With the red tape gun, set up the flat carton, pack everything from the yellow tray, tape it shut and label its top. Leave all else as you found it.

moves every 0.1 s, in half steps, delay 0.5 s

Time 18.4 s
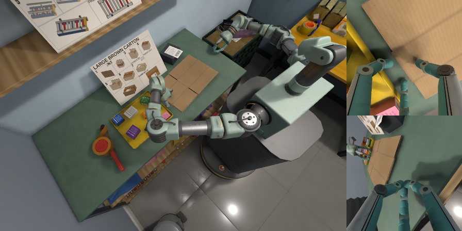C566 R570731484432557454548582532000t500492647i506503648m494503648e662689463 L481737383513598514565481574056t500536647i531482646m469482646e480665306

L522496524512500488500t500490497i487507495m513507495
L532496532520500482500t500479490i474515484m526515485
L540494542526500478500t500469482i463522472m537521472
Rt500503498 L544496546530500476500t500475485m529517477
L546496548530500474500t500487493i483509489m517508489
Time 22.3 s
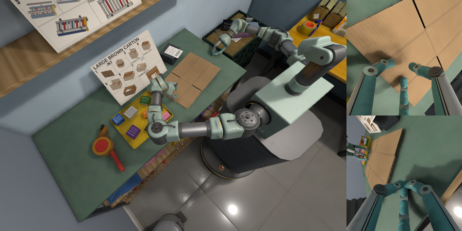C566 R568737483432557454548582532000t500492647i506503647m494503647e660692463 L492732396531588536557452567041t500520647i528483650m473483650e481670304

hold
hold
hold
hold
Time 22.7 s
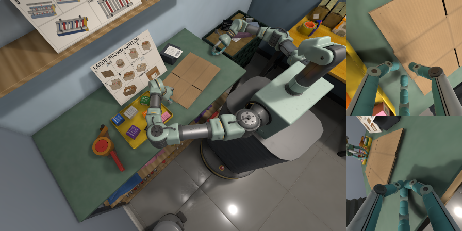C566 R568737483432557454548582532000t500492647i507503647m493503647e660692462 L486734386522593528558464573026t500520647i518489647m482489647e481668300

L506502504
L510502510
L514502514502500498500
L516502518504502496500i501498501m499499501
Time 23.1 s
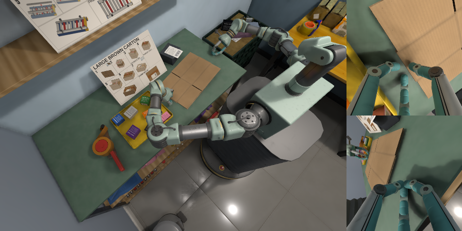C566 R568737483432557454548582532000t500492647i507503647m493503647e660692462 L485737386521594527559466573023t500520647i517491646m483491646e481669301

L518500520506502494500i502498501
L518500524510502492500
L522502530512502490500i503499501
L522502534514504490500i503499501m498499501
L526502538514504488500
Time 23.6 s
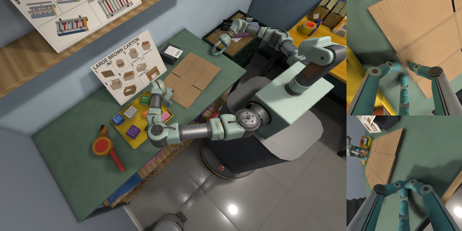C566 R568737483432558454548582532000t500492647i507503647m493503647e660692462 L486737387521594527559466573022t500520647i516491646m483491646e481669302

L526502538514504488500i503499501
L528502538516504486500i503499501e500514524
L526502538516504488500e500514524
L524502534514504488500e500514524
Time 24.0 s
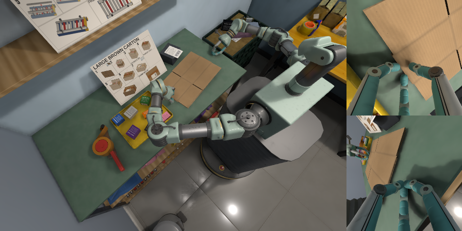C566 R568737483432558454548582532000t500492647i507503647m493503647e660692462 L488737390525592531558461571023t500520647i516490646m484490646e481671303

L522502530512504490500m497498502e502520518
L516502520e502518514
Li503498502e502512510
hold
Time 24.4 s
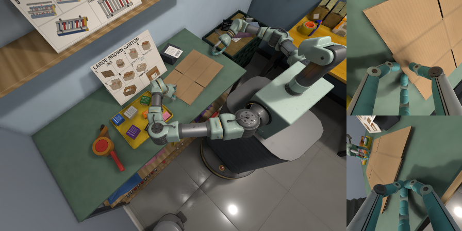C566 R568737483432558454548582532000t500492647i507503647m493503647e660692462 L492737396531588536557452567023t500520647i517490646m483490646e481673305

hold
Lm498497501
Li502498501
L504502500500498500500
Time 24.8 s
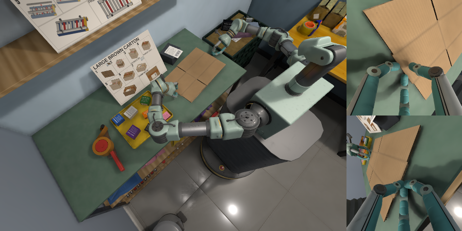C566 R568737483432558454548582532000t500492647i507503647m493503647e660692462 L495737401536584541555445563024t500520647i518490646m483491647e481675307

R498498494 L506502498502490498500
R494500490 L506502494502480498500
R490500488 L508502490502472498500
R488500486 L508502488502470498500
R488500486 L506502490502476498500i501497501
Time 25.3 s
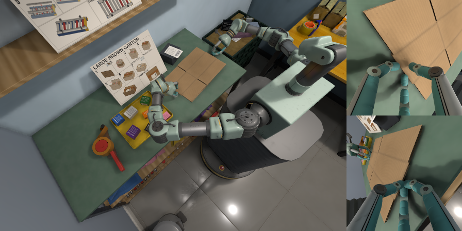C566 R568737483432557454548582532000t500492647i507503647m493503647e660692462 L495737402537583542555444562024t500520647i518490647m482491647e481675308

R488500486 Li500497501
R488500484500498500500i495497497 Lm496498502
R488500484 Li499497501
R490494486i495497497 Li499497500m495499502
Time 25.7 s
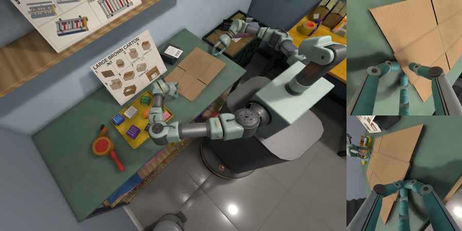C566 R567737482432557454548582532000t500492647i507503647m493503647e660692462 L495737401533582546549443567024t500520647i519491647m484490646e481675305

R492488486
R492478488i495497497 Lm494500502
R492468488
R490456486500496502500m501495498
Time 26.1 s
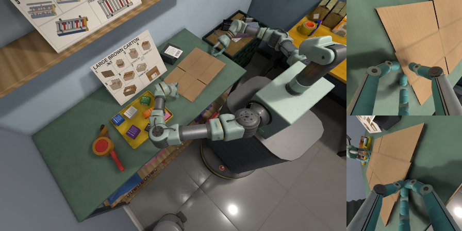C566 R566737481432558455548582532000t500492647i507503647m495503646e659693462 L496736400529582549543443570024t500520647i519490647m484489646e481675302

R490446484 Lm493501503
R488442482i495497497
R486440480498496500500i494496497m501494499 Lm492502503
R484442478498496500500i495497497m499494499
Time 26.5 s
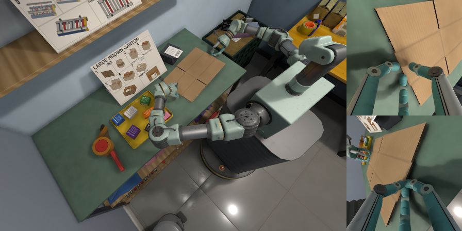C566 R565736480432558454548581533000t500492646i508503647m496505646e659692462 L495736400529582549543443570024t500520647i517490647m484488646e481675302

R480440474 Lm492503503
R478438470498496500500 L506504500504500498500
R472434464i496497497 L506502500506500496500m491503503
R466428456500494500500 L504502498512500492500
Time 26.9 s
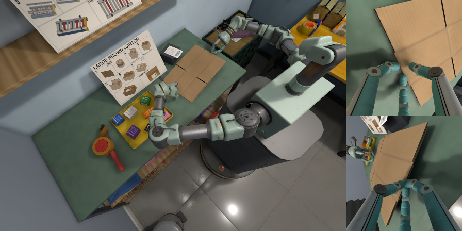C566 R565729479433558454547582533000t500492646i508503647m497506645e660689463 L495736400529582549543443570024t500520647i517489647m484488646e481675301

R458422448500494500500 L504500498518500488500m491503503
R450422440500492500500t500512494i484491490m510489493 L502502496522500484500t500501500i501500500m491504503
R444426432t500513493i482490489m512489492 L502502494524500484500i500502500m491505502
R438434424498492500500t500512494i482491490m513489492 L500504490524500482500m491506501
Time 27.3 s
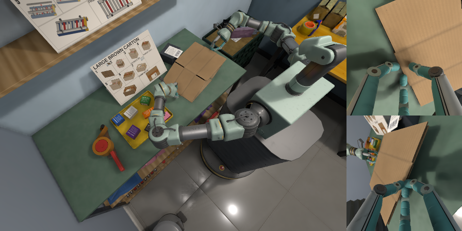C566 R562720477434558453547582534000t500492646i508503647m496505645e660685464 L495736400529582550543442570024t500520647i517490647m484489646e481675301

R438442420i484492491m511490493 L498504488522500484500t500504502m491507500
R452462436498494500500i482492490m513490492 L500504490516500488500t500505503m492508499
R468480458t500514493i481492489m514490491 Lt500505503m494507499
Rt500515492i480492488m515489490 Lt500506503m498504499
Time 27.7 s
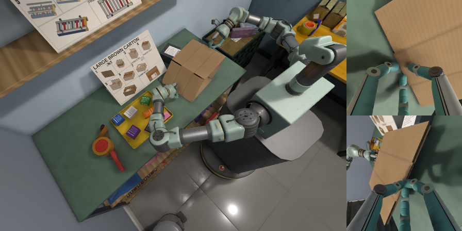C566 R557708471435558451546581535000t500493646i508502646m497504644e658681465 L495736400534575557540434564024t500517645i518488647m483487648e482677298

Rt500516491i478491487m516489488 Lt500506504m506497499
Rt500517490i477491485m517488487 Lt500507504m507495499
R500504494i476490485m518488486 Lt500508504m507495499
R496504490t500518490i476490484m519488486 L508502504t500513503i503498499m501496499
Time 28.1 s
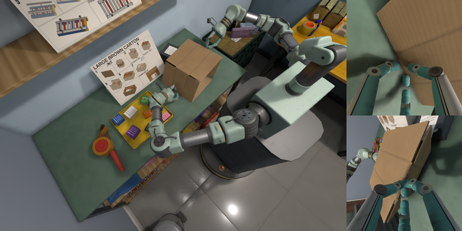C566 R548699461436558449545582536000t500492647i508500646m497503645e652677466 L493736398539565565534424556026t500517645i517490647m476493648e484680292

R482498474506498494500t500511493i483494489m512492491 L504502500t500523503i510494500m491494500
R464492452510498486500t500500497i497502496m498500498 L502500496t500535501i517490500m483490500
R448494434516498478500t500491499i507508500m489505501 L498490494t500539500i516491500m484491500
R440500424520500474500t500491500i508508500m487507502 L496482490t500533498i513492500m487491500
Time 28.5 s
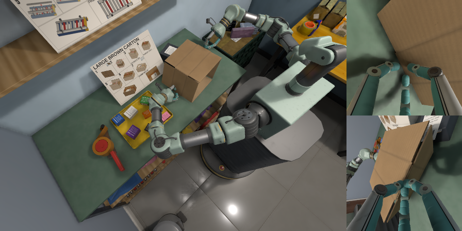C566 R547699459436558449545582536000t500492647i508500647m497503645e650677466 L493735397539564566533423555023t500517646i517490647m480491647e484680291

R436506420524500472500t500491501i506507501m490505502 L488468482t500523497i510493500m490492500
R436508420524500472500t500494502 L478450472t500513498i508494500m493493500
R436510420524500472500 L460430452t500505500i503497500m497497500
R440514422524500472500t500500501 L446418434t500500501i499500500m501501500
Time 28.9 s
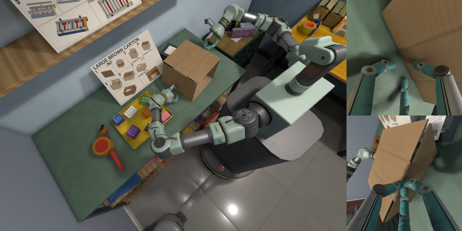C566 R545698456438561450547579539000t500490646i508501646m496503644e649675466 L493736397539564566533423555049t500535647i527485646m472486646e484681291

R448516434520500476500t500502500m498499501 L438420424t500496502i497502500m503502500
R458518446518500480500 L438430424t500494502
R466518458514502484500 L440438426t500493501
R470520462512500486500t500501499m498499501 L442442430t500494501
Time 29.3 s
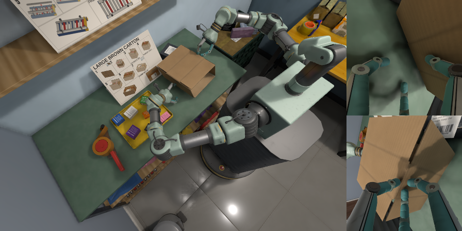C566 R535699445448574458558567547019t500481647i515508646m486510646e637668464 L490732394539565565533424555083t500558644i539478646m461477646e484679289

R468524462514502486500 L444438432t500495501
R466528458514500484500t500501499m497500501 L450434440t500496501
R468530460514500484500 L470438460
R476524468512500486500 L488450482
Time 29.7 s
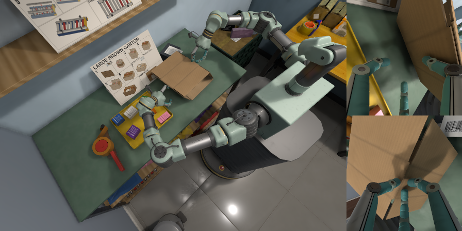C566 R527702435459585466565553553019t500482647i515509646m486509646e623661460 L480721383539565566533424555075t500551646i537479646m463478646e486673281

R486516478 L502468496t500499499
L506482502
Rt500499501
hold
